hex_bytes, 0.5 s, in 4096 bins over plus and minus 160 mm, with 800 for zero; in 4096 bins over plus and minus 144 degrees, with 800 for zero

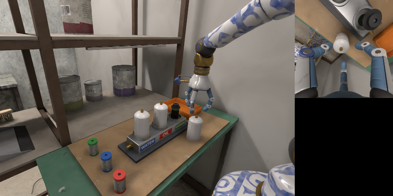R 218 294 615, -1 100 0, 56 1 83, 66, tips 0 -41 146, 36 20 147, -35 20 147. Base. Camera 460, 1 38 92, 100 -3 0

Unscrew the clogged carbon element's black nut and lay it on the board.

B6187975D8037FDB37880800800800800800800800800800800800800
